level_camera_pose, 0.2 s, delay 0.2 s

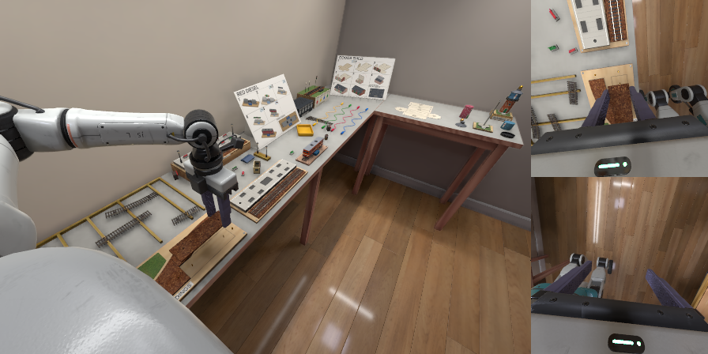R 385 178 -32, 0 100 0, 80 0 -60, 128. L -126 452 389, 0 100 0, 80 0 -61, 47. Base. Head 37 39. Camera 555, 0 63 78, 100 0 0
R596545242500600500580500440128 L468613347500600500580500439047 B500500500 E500500

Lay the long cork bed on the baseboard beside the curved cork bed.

L469615348500600500580500439042
